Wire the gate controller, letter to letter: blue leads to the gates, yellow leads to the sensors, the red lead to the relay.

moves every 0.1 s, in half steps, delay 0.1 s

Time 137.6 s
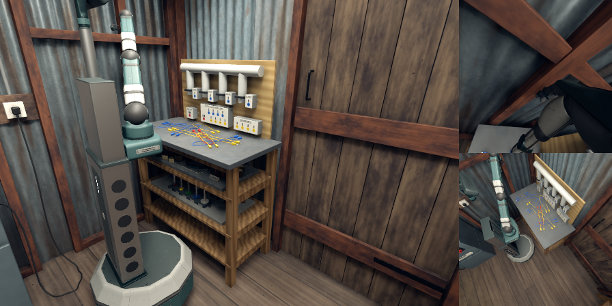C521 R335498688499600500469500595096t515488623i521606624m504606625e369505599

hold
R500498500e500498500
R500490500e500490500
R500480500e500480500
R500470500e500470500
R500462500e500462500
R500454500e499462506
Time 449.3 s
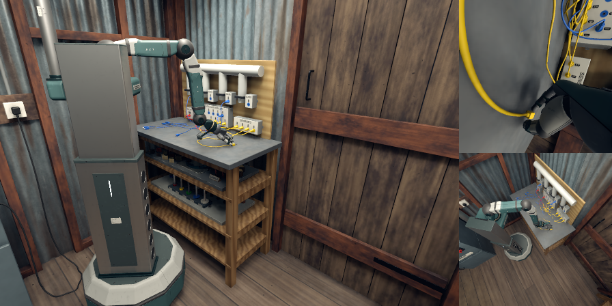C521 R504618591571560463537514592010t516529624i515565625m506543574e443492579

Ri500495500
Rt500504500i501495500
Rt500504500i500495500
Rt500502499i500497499
R500500498502502500500t501503499i501497499m500500498
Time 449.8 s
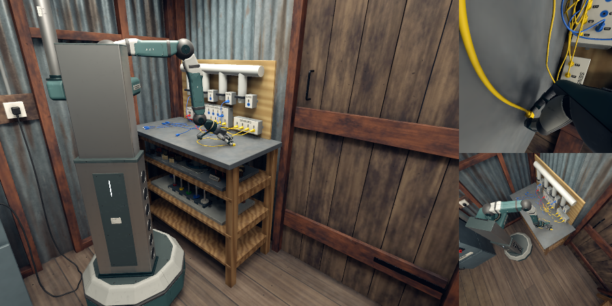C521 R504618591571560463537514592004t515533625i515561626m506543574e443492579

R500500492509506498500t501505499i501495499m500500497
R499502484515512497500m500500497
R498502479517514495500m500500497
R498502481517514495500t500504499m500500497
R498502487513510498500
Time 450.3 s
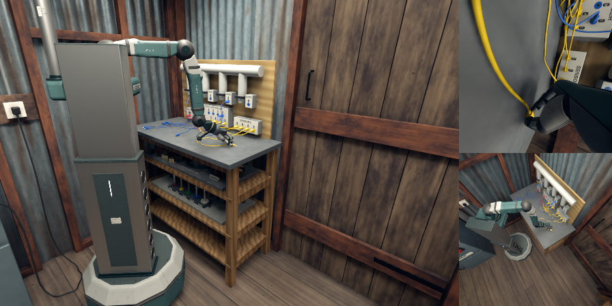C521 R504618588569562463545504589002t515535624i516560626m506543570e444494576

hold
R500502498500500500500
hold
Rt501504499i501493498
Rt502510497i502487495m500501499
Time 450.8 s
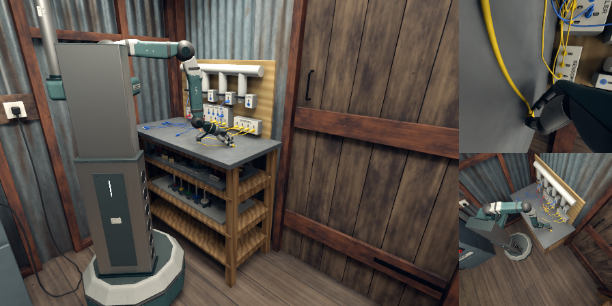C521 R503618587569563463547500588002t515535624i516560626m506543569e444494576

Rt502517494i503481492m500501498
Rt502518493i503480492m500500497
Rm500500497
Rt503518493m500500497
R500498500
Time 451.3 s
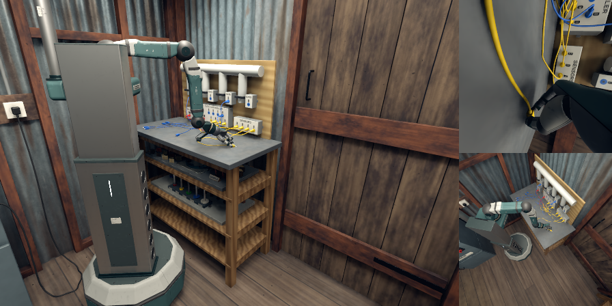C521 R503618587568563463547500588000t515536624i516558625m506544565e444494576

R500490500m500501498
R500476500498498500500
R495452503494496501500
R488432508491492502500
R478414520489488502500
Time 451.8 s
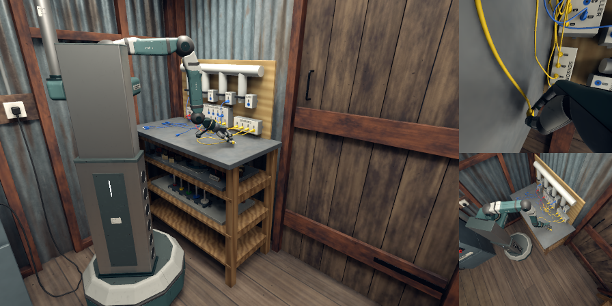C521 R502609587569562463545504589001t516536624i516559625m506545563e443485576

R465404532485482501500
R450408545481476502500
R435420556479470502500
R421446570475464503500
R412470580473458503500
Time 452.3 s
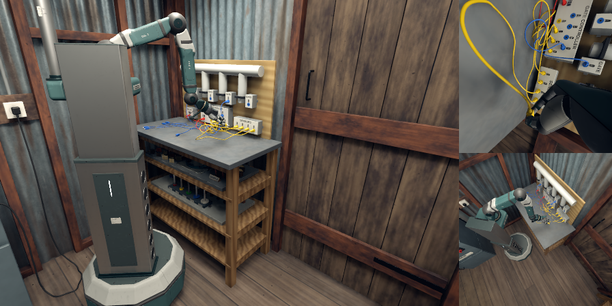C521 R488587600576557470522520595001t516536624i516559625m506545563e432461584

R405488587469452500500
R402498590470448498500
R400502590470446498500
R398504591470446498500t501517494
R398502591472444496500
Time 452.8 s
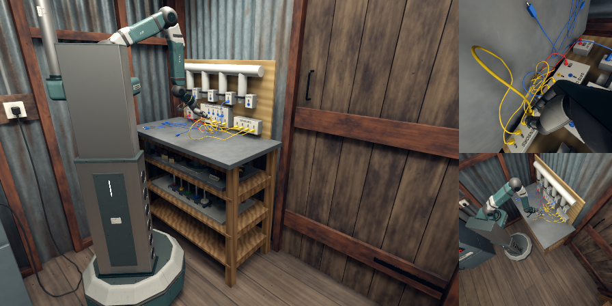C521 R463586624586550493480546586001t516536624i516559625m506545563e419455599

R404504593475444495500
R419510596477448493500
R443518601481454494500
R476530607485466495500
R504540611488476498500
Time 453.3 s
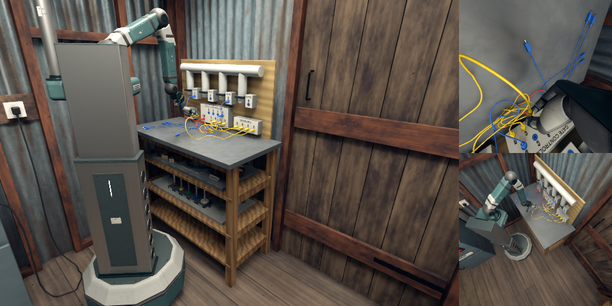C521 R446589649586546521451563560001t515536624i516558625m506545563e407457612

R525546617492482498500
R537548618495486497500
R545544609496490499500
R547538597498494500500
R542532574
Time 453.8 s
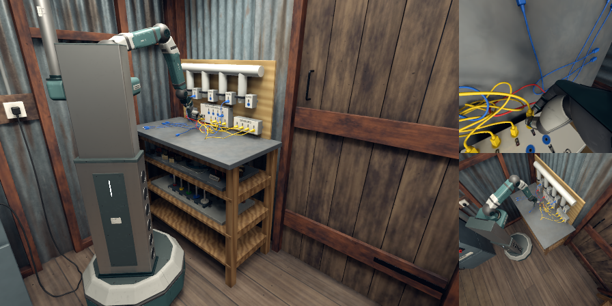C521 R456601678584546528446568550001t515536624i516558625m506545563e407475621

R533528550500500500500
R518522524
R506516509
hold
R500502502
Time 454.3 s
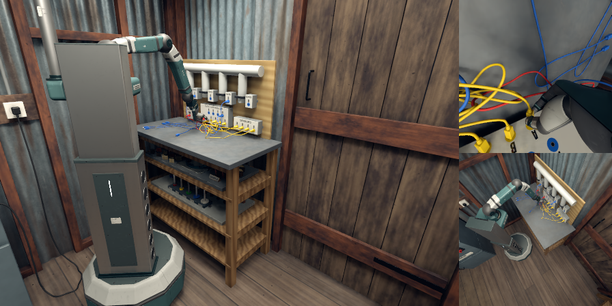C521 R461606685584546528446568550001t515536624i516558625m506545563e408484623

hold
R500500500
hold
R502500502504504501500
R503500505507508504500
R503500505509510504500
R503500505509510504500
